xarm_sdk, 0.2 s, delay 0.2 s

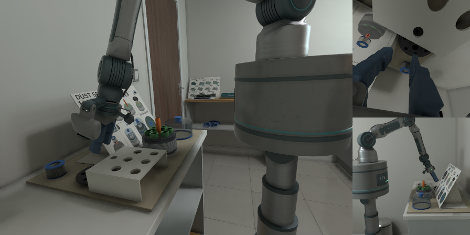R 440 477 969, 40 17 -90, -51 86 -6, 44. Base. Camera -93 702 1177, 63 -74 -23, -77 -64 -6
arm.set_servo_cartesian([439.7, 477.3, 968.5, -175.9, 25.1, -147.5])
arm.set_gripper_position(412)
base.move(0.0, 0.0, 0.0)

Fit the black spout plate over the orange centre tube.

arm.set_servo_cartesian([445.3, 505.2, 951.8, -179.0, 28.2, -159.0])
